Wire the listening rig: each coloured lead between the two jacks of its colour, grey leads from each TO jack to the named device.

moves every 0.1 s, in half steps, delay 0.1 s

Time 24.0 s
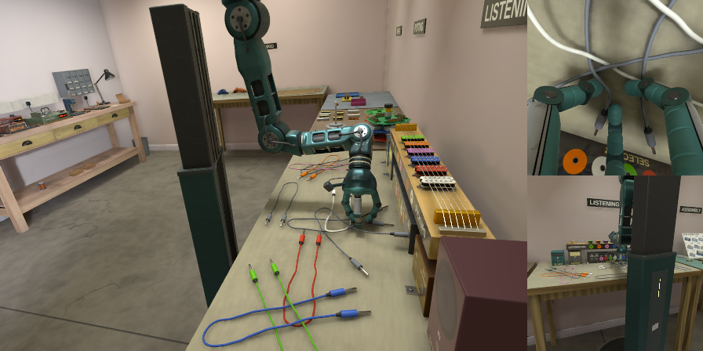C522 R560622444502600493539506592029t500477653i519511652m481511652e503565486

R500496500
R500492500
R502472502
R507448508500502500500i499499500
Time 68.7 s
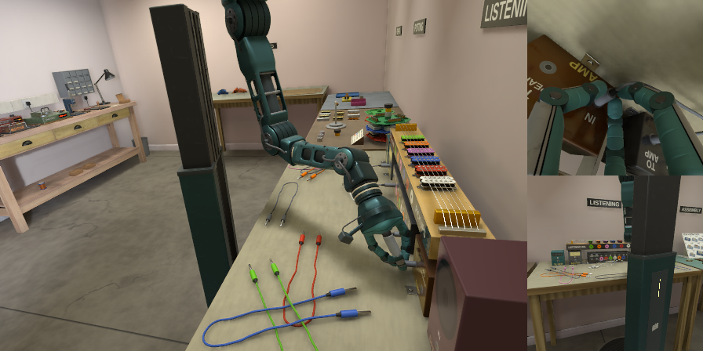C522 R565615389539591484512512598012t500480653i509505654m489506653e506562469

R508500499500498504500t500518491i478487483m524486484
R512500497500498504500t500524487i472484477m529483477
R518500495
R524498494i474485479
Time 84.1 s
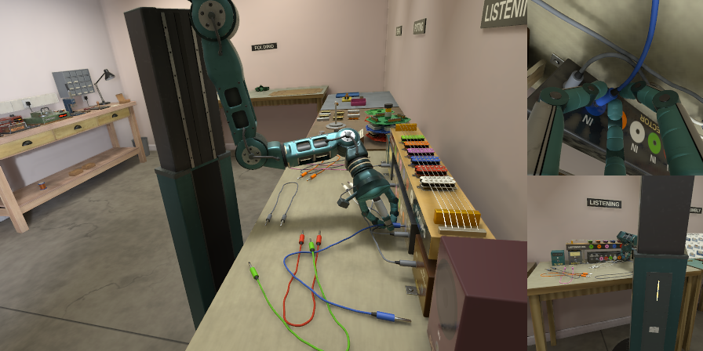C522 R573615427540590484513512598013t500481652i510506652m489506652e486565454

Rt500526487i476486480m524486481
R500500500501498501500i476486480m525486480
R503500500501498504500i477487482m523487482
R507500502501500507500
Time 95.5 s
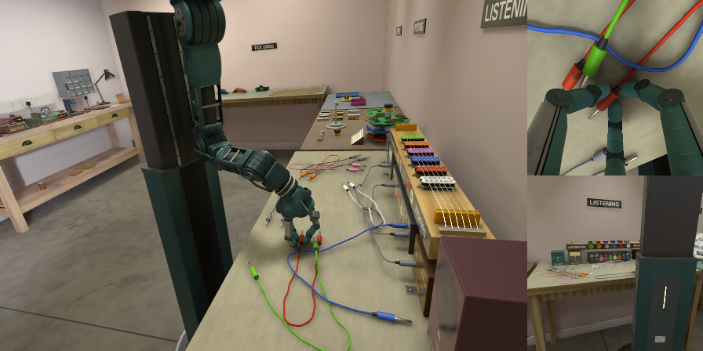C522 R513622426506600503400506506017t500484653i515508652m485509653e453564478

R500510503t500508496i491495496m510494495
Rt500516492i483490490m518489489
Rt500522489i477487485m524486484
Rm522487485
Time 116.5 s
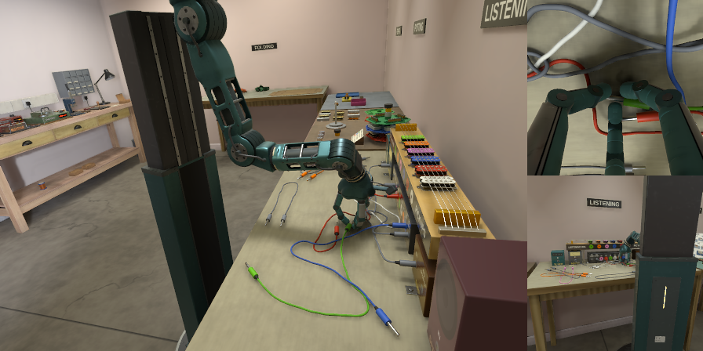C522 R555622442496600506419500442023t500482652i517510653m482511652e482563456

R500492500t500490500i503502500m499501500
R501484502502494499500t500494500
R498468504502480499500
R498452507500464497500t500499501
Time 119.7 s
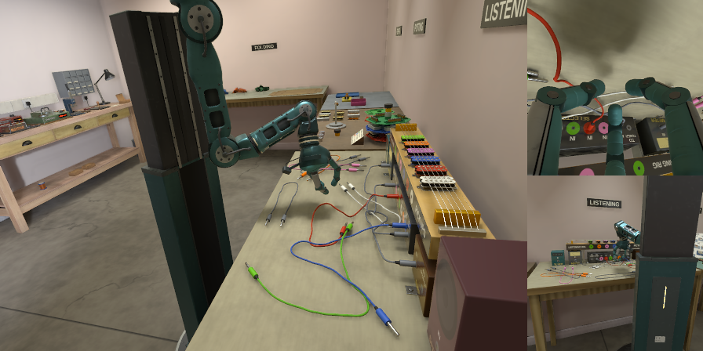C522 R540605474529594518524475594029t500478653i520511653m481511652e466565466

R491492530471430524500
R490492532472430526500
R489492530478428518500
R487494529485424510500
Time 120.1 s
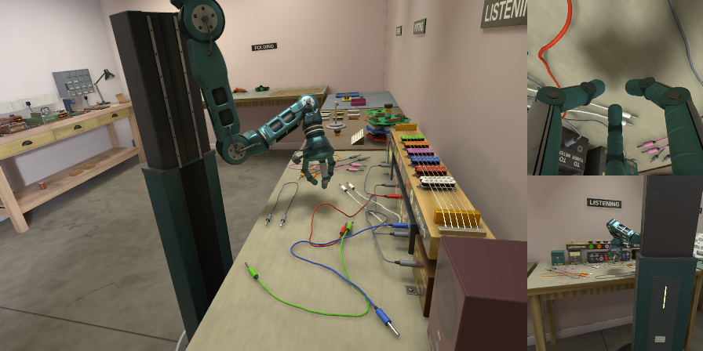C522 R538603480507599507477494597029t500478653i520511653m481511652e471565469

R486494527491420502500
R486492524496420498500
R487492521499420496500
R488494523498420494500
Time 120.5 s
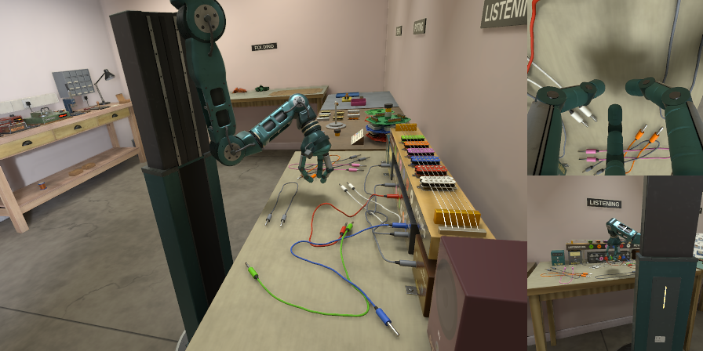C522 R535602485503600505428499569029t500478653i520511653m481511652e465565466

R486496524498420494500
R486494524498422494500
R489494522496430495500
R491494518496438495500
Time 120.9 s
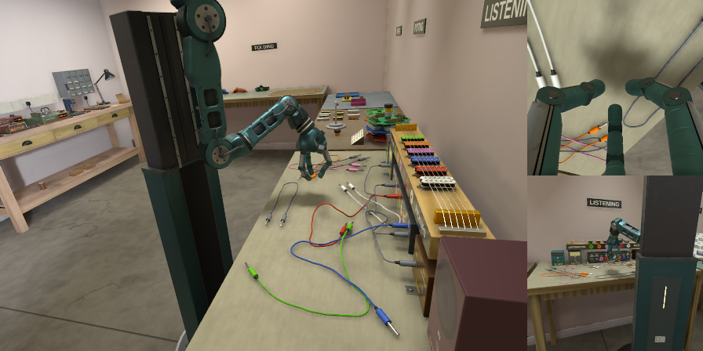C522 R533601490504600504402503522029t500478653i520511653m481511652e458565463

R494496515499448496500
R495496512499458496500
R498498507500476497500
hold
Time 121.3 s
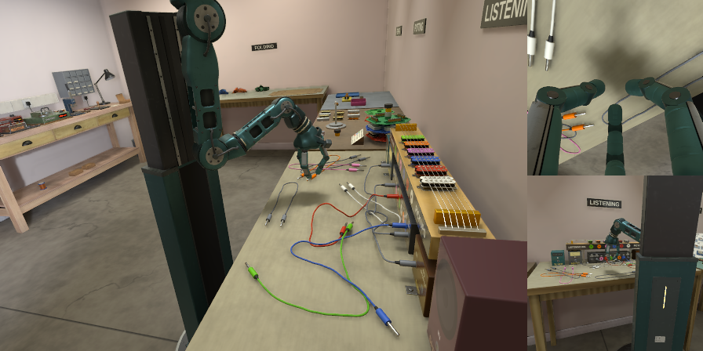C522 R532600492506600505401506492029t500478653i520511653m481511652e455565461

hold
hold
B499500497
B496500488
B492500474
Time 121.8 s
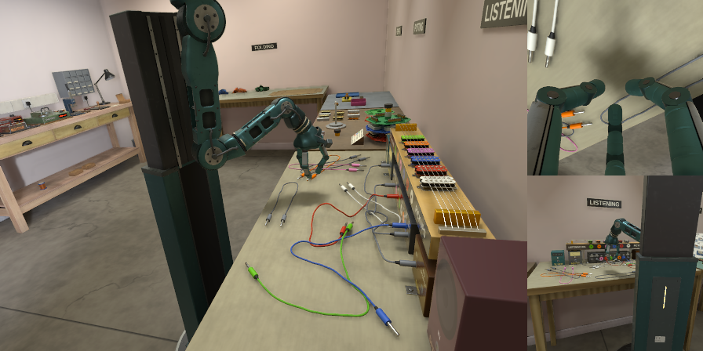C522 R532600492506600505400506492029t500478653i520511653m481511652e454565462

R497500500 B488500461
B484501450
B481501440
B479501433
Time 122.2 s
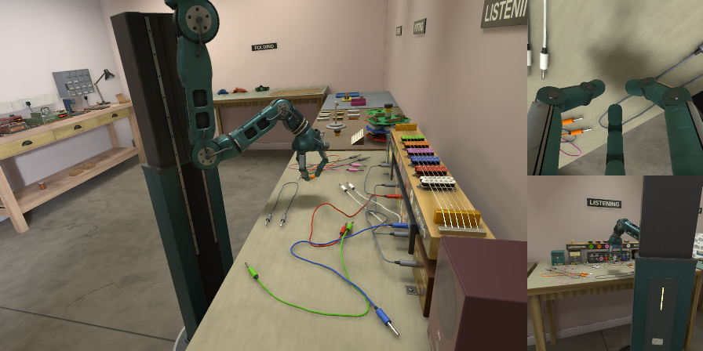C522 R529600484506600504400506505029t500478653i520511653m481511652e447565464

R500500500 B478501427
R501500498 B477502423
B476502421
B477502424
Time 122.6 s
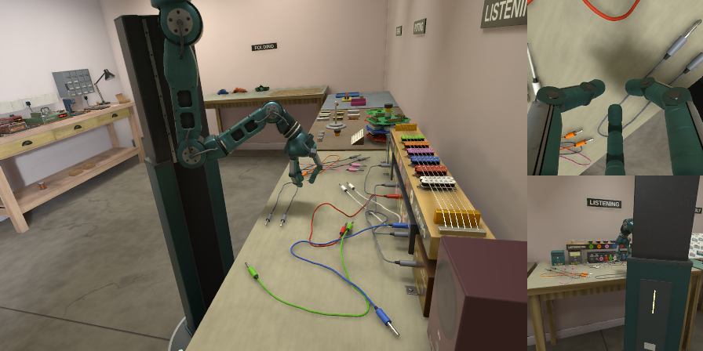C522 R521600472507600503404506526029t500478653i520511653m481511652e437565471

B478501430
B481501436
B483501444
B487501453
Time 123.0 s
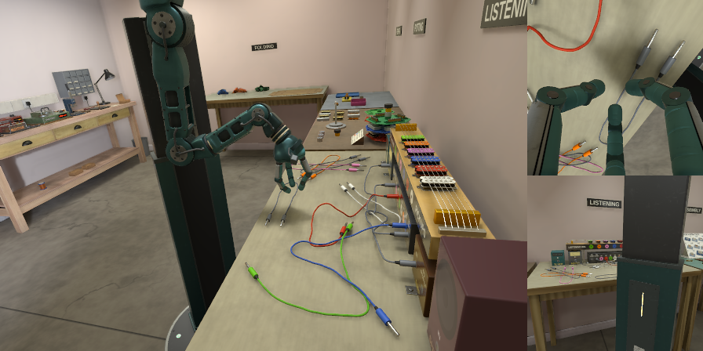C522 R512600464507600501411506545029t500478653i520511653m481511652e430565478

B491501467
R502500501 B495500481
B501500494
R502500501 B511500507
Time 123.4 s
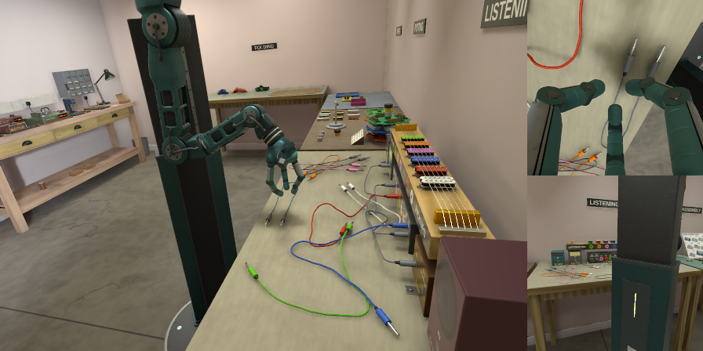C522 R508600461508600501415506552029t500478653i520511653m481511652e428565481

B524501519
B537501530
B548502538
B557502546
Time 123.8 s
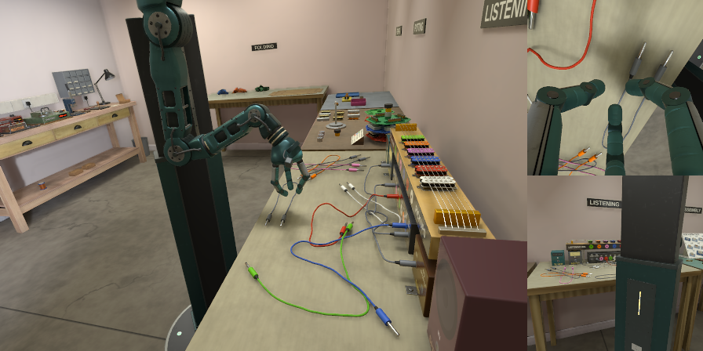C522 R513600459508600501412506546029t500478653i520511653m481511652e432565473

R503502497 B563503554
B566503558
B566503560
B563503557
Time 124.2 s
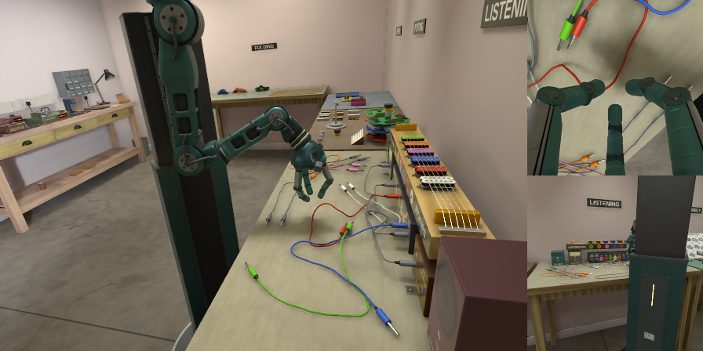C522 R528600448507600502406506533029t500478653i520511653m481511652e445565450

B558503553
B550502546
B539502535
B527501524
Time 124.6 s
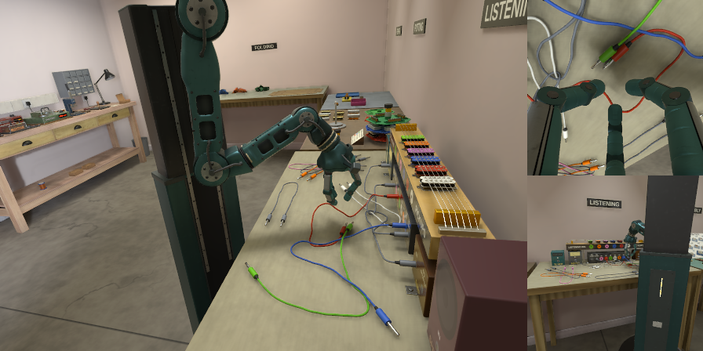C522 R546600440506600504402506517029t500478653i520511653m481511652e465565428

B513501512
R495498504
hold
hold
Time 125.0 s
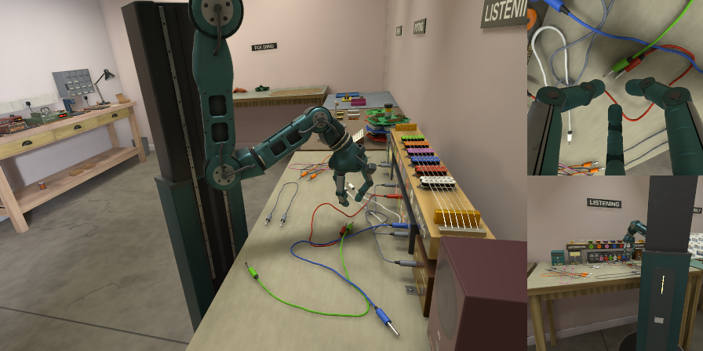C522 R550600439506600504401506514029t500478653i520511653m481511652e467565426

hold
hold
hold
hold
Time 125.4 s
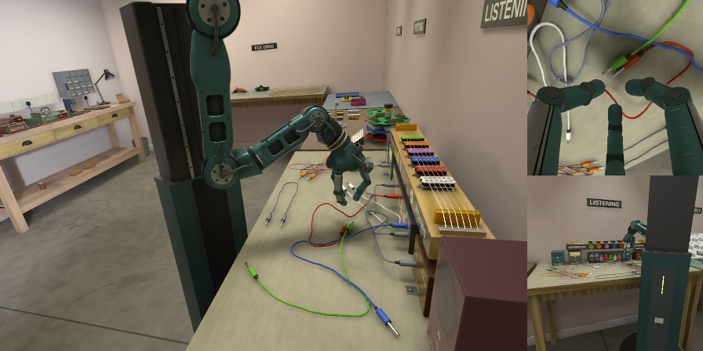C522 R549600440506600504401506513029t500478653i520511653m481511652e467565426

hold
R500502503502514501500
R506506502502530504500
R510512503503552505500
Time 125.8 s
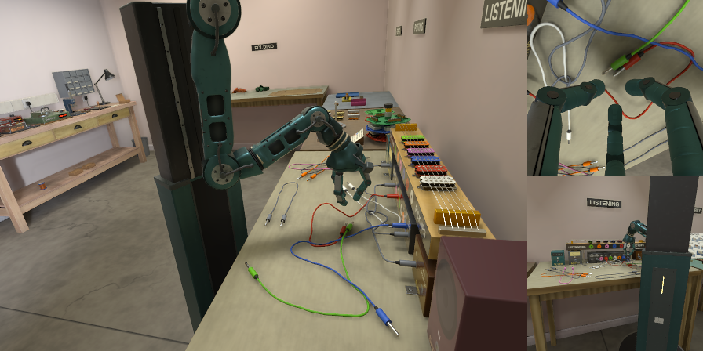C522 R549600440506600504402505520029t500478653i520511653m481511652e469565426

R512516504505570507500
R513516505507580508500
R512516507505584509500
R514518508503584510500
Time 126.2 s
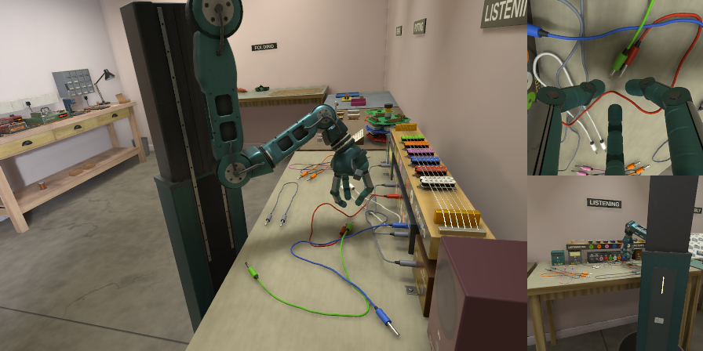C522 R552603441503600506423499564029t500478653i520511653m481511652e478565429

R515520507503584510500
R515522507504584508500
R515528507505584507500
R512550507503578505500
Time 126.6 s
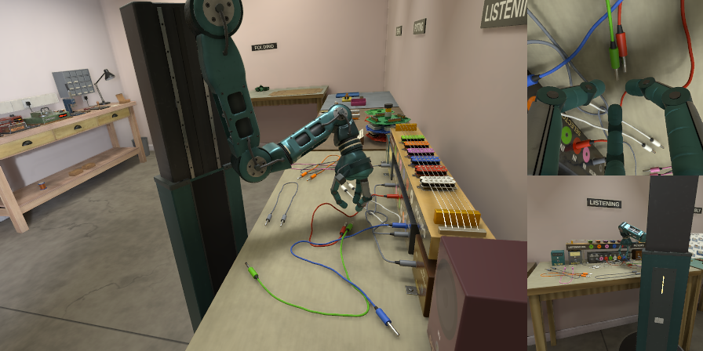C522 R554608442501600507473493596029t500478653i520511653m481511652e490564433

R511568509503566505500
R505566507499544507500
R503548505497524508500
R500526503498510506500
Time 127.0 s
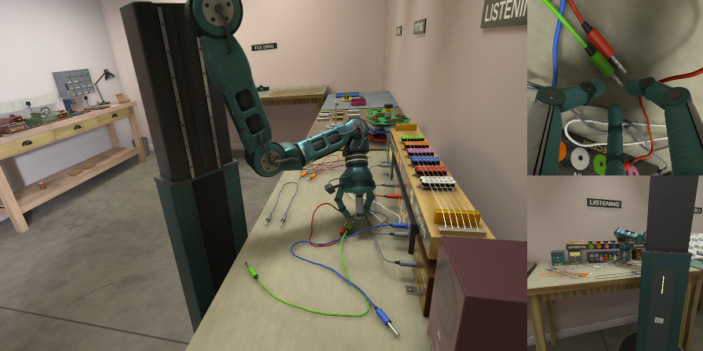C522 R556620444499600507513493599029t500478653i520511653m481511652e497562435

hold
hold
hold
R499500502t500502500i497499500m502499500
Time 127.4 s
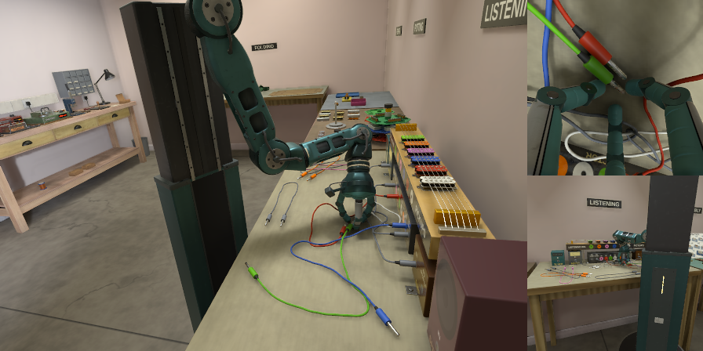C522 R556622444498600507516494598028t500478652i520511653m481511652e498562436

Rt500504500i495497500m504498500
Rt500504500
R500504500t500504500i495497500m504498500
Rt500504500i495497500m504498500
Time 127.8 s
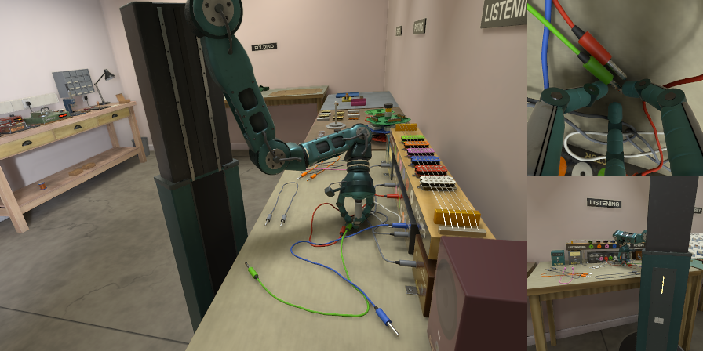C522 R556622444498600507516494598019t500482652i515509653m484509652e498562436

Rt500504500i495497500m504498500
R502504501t500504501i495497500m504498500
Rt500504500i500500499m504498500
Rt500504500m504497500
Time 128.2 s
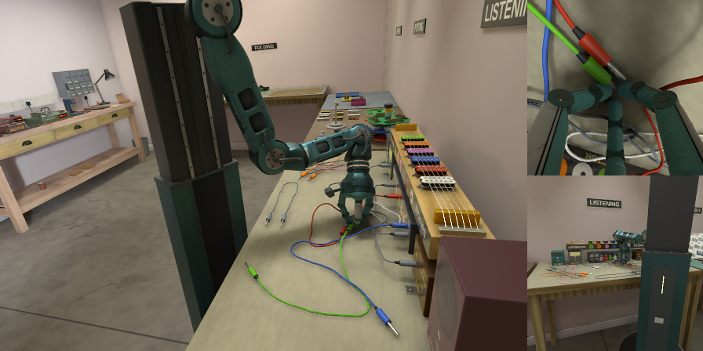C522 R556622444498600507516494598010t500487652i511506653m488507653e498562436

Rt500505500m504497500
Rm505497500
Rt500504500m505497500
Rt500504500
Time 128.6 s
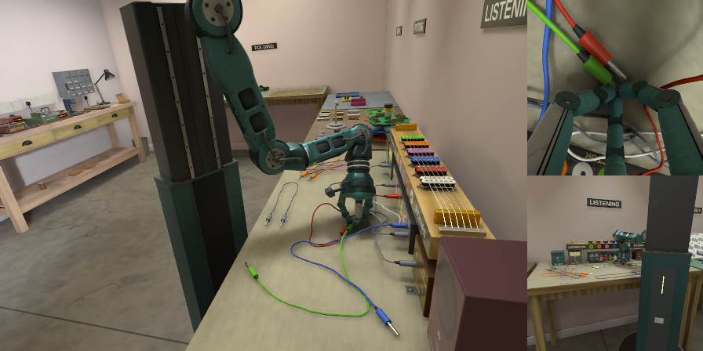C522 R556622444498600507516493598004t500492652i513507652m493504653e498562436

Rt500506497i492495496m509495495
Rt500508496i490494496m510494494
R497506500500498500500t500506497i492496497m508495495
R499502502500492500500
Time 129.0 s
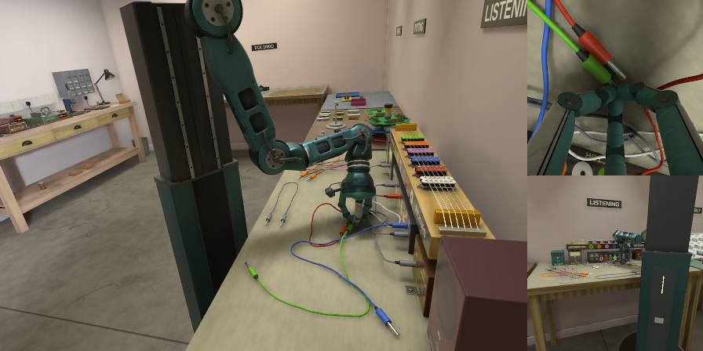C522 R556622444498600507516493598000t500493652i509505651m494503653e498562436

R500498503500484500500
R502498504500472500500
R503500505500464500500
R504500508500460500500t500507497m509495495
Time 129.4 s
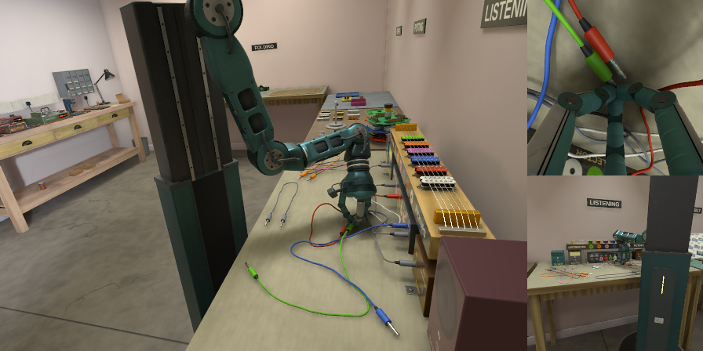C522 R557622445497600507498493600000t500493653i508505651m494503653e496563435

R504500508500460500500t500507496i494497497m510494494
R503500505500466500500t500508496i493496496m511494493
R502500504500476500500t500509495i492495495m512493492
R503500502500488500500
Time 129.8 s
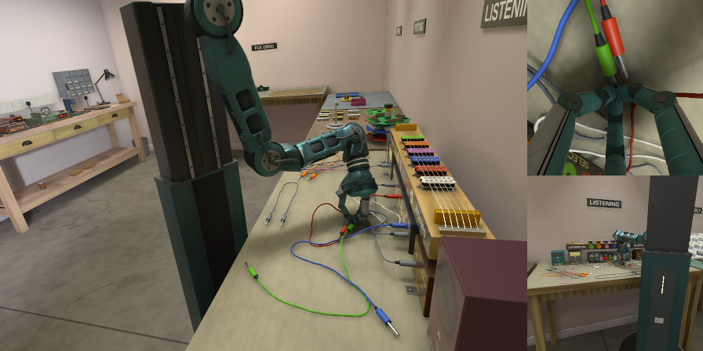C522 R557622446495600506475493597000t500493652i508504651m494503653e495563435

hold
hold
hold
R500500500t500507496i494497497m509495494
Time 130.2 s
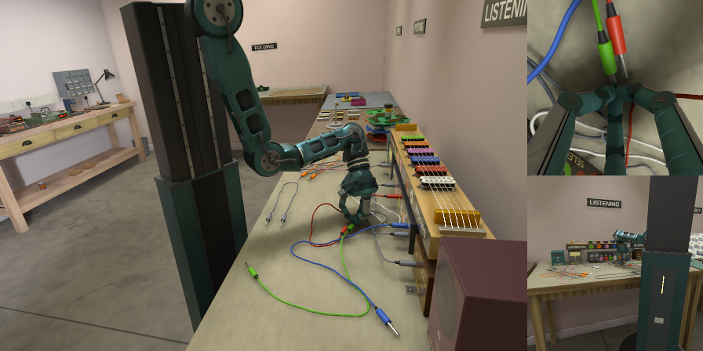C522 R557622446495600505473493596000t500493652i507504650m494503653e495563435

R500498500t500498498i501501499m500500497
R500496500t500488500i509505502m490506500
R498492499500498500500t500485500i512507502m487507500
R497474498500492497500t500488501
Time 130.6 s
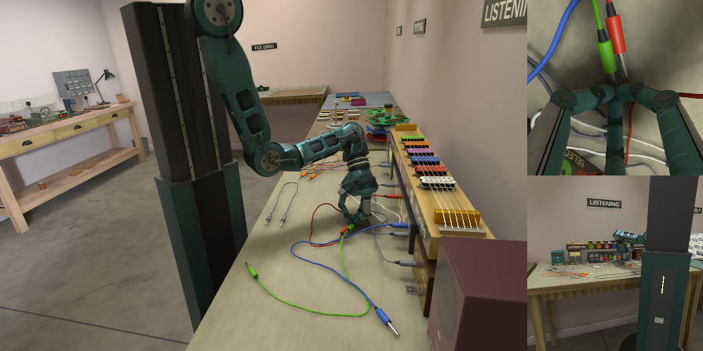C522 R557621446495600506473493596015t500483652i514508652m487507652e494563435

R494458498500484497500
R487462497501462493500
R478476498500440490500
R468490498499426489500
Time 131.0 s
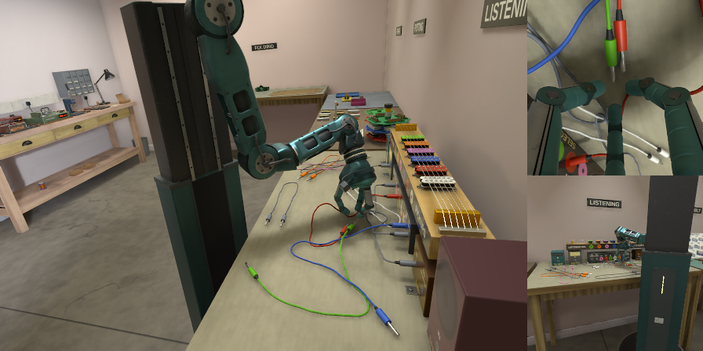C522 R555614446498600505449495586028t500478652i519511652m481511652e487565432

R468496498497424488500
R470502499495424486500
R473502499494428488500
R477502500496444492500
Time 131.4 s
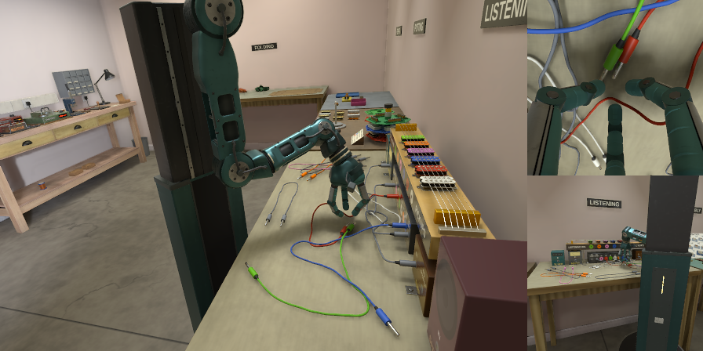C522 R549614446505600502412503548028t500478652i520511652m481511652e471565426

R486502499498462493500
R493502499500480497500
hold
R500500500500500500500
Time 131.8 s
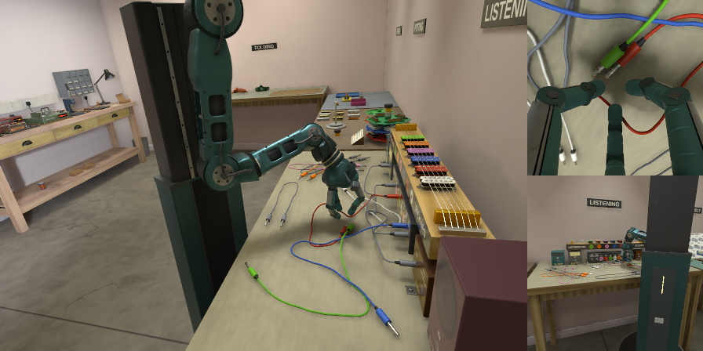C522 R547614446507600502405506531028t500478652i520511652m481511652e466565423

hold
hold
R500516500
R501532498
R501538498
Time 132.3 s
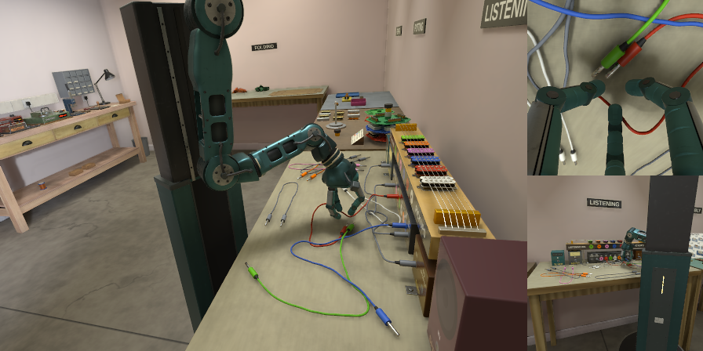C522 R547616446507600502405506531028t500478652i520511652m481511652e466565423

R500534497
R492522497
R484510495
R481504495
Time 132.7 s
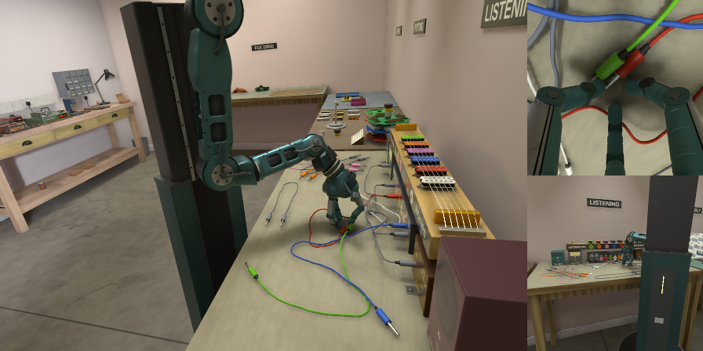C522 R546622445507600502405506531028t500478652i520511652m481511652e464565423

R484504495
R490502497
hold
hold
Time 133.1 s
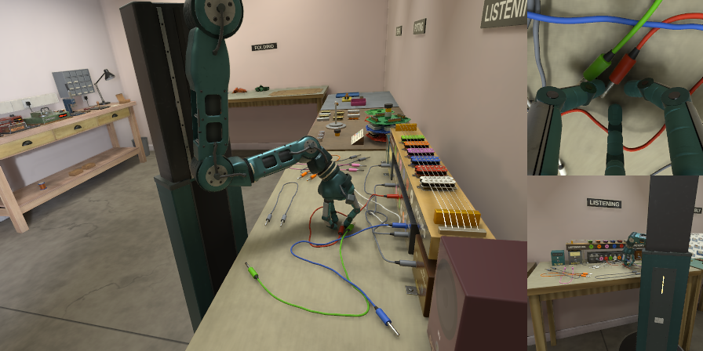C522 R544622444507600502405506531027t500478652i518510652m481511652e462564422

Ri502501501
hold
R493500492i502501502
R485500483
R477500477i503501502
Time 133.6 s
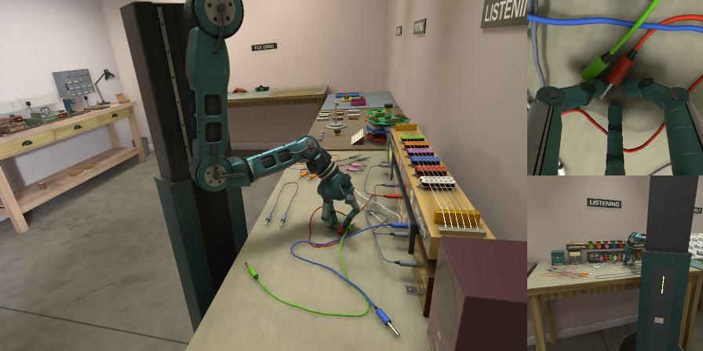C522 R542622443507600502405506531027t500478652i518510652m481511652e461564421

R474500477502502501500
R471500485
R470500497500500500500i503502501
R471500505
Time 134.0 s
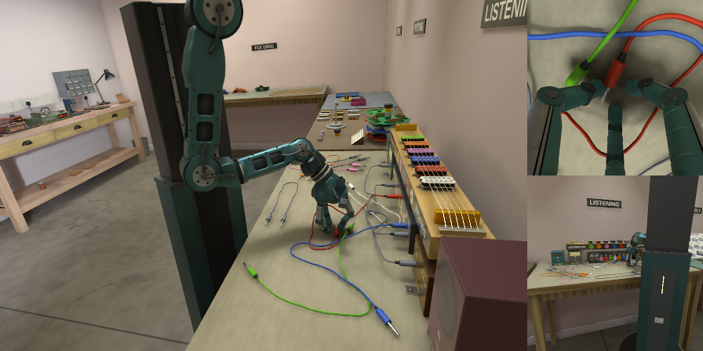C522 R537622440507600503405506532028t500478652i519511653m481511652e455562419

R475500509
R485502506
R493502502i502501500
hold
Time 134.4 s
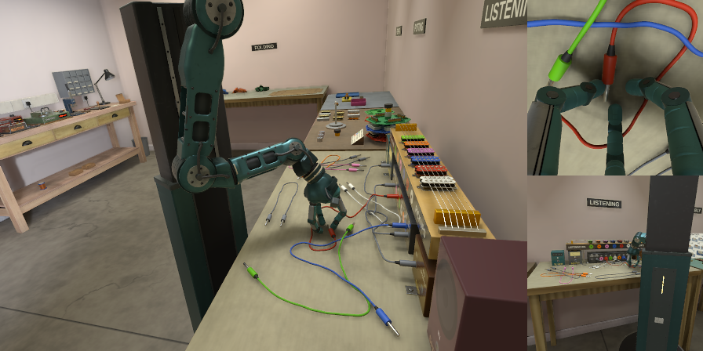C522 R533622441507600502405506532028t500478652i520511653m481511652e453562417

hold
R503480500
R511462496
R541452486500502500500i499500500
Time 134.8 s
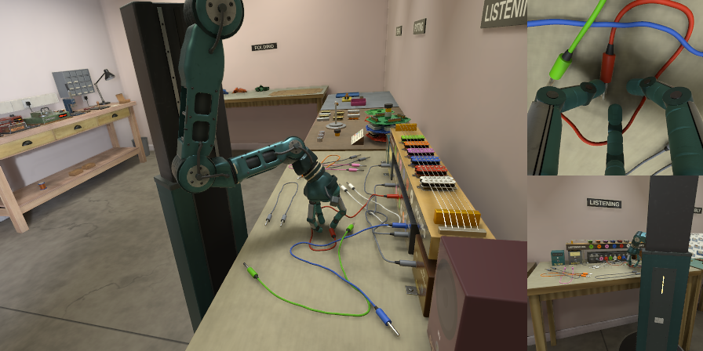C522 R534618441507600503405506532030t500478652i521512653m481511652e453562417

R565456475
R572470473500502500500i498499499
R558486477500502500500
R533496487
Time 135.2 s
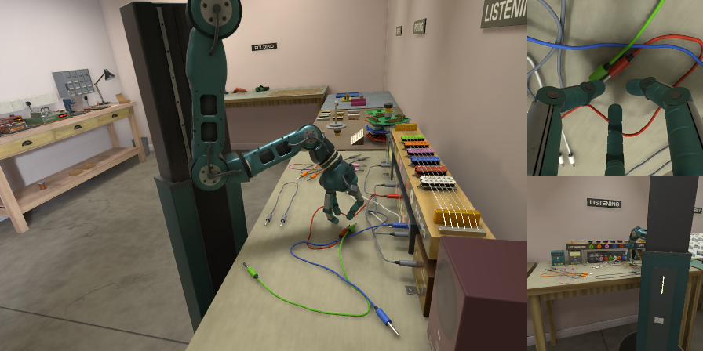C522 R547612436507600503406505533028t500478652i520511652m481511652e463564424

hold
hold
hold
R500500500
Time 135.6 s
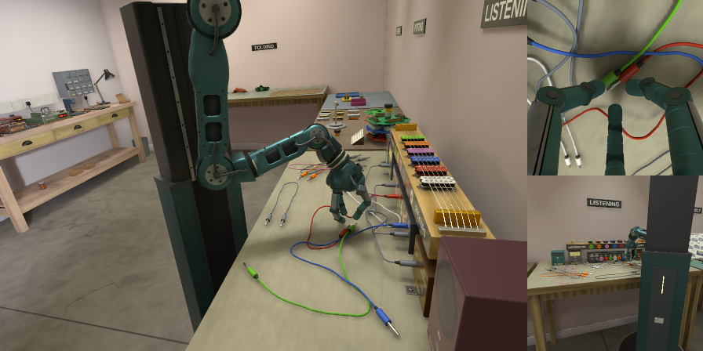C522 R548612435507600503406506534028t500478652i520511652m481511652e464565425

hold
R498496503496502502500
R491488508492504504500
R484476518485508509500
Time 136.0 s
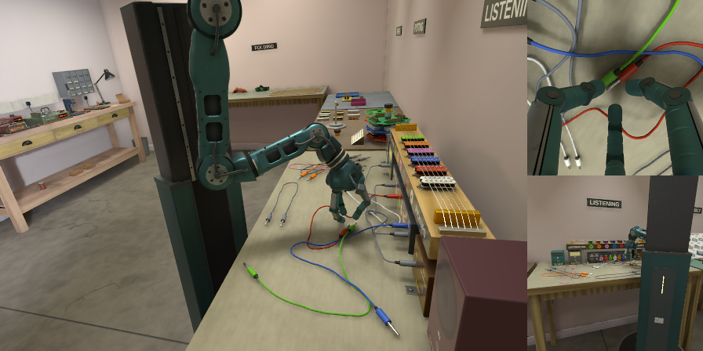C522 R547611436506600500406505535028t500478652i520511652m481511652e465565425

R476464527480514512500
R475460529477516513500
R480468522481512511500
R487480513488508509500
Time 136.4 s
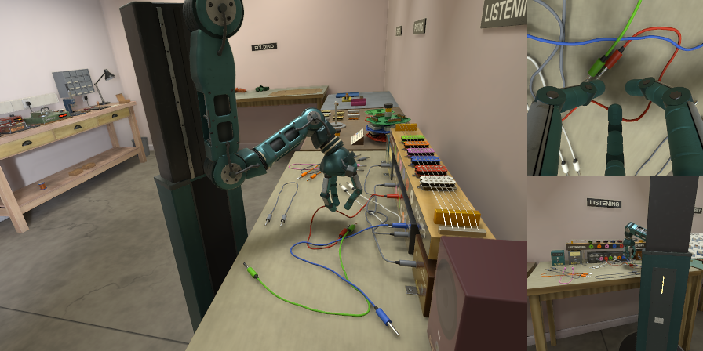C522 R542604440497599486410504542028t500478652i520511652m481511652e472565426

hold
hold
R500500500
hold
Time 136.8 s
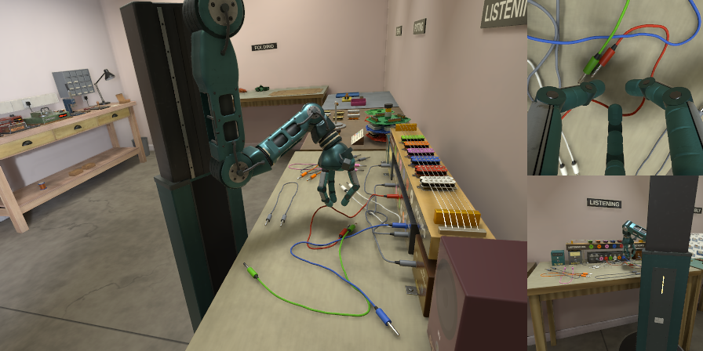C522 R541602441495599484410503544028t500478652i520511652m481511652e474565426

R510506503504500498500
R529518505511500493500
R552538508517498488500
R571558513524498483500
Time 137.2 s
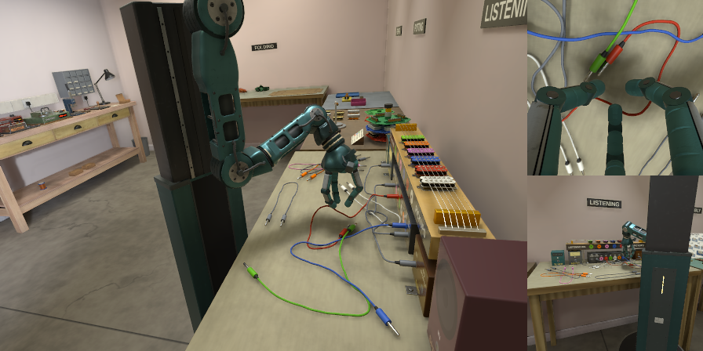C522 R547606442499599490410504544028t500478652i520511652m481511652e474565427

R567570512522498484500
R541572506516500490500
R513558500
R493536492502500497500
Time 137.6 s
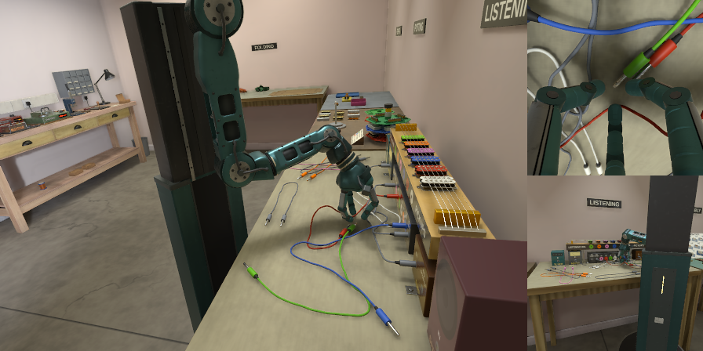C522 R557620444506600501410505544028t500478652i519511652m481511652e475565428

R482514491
R474506497i501500501
R478504503
Ri505503503
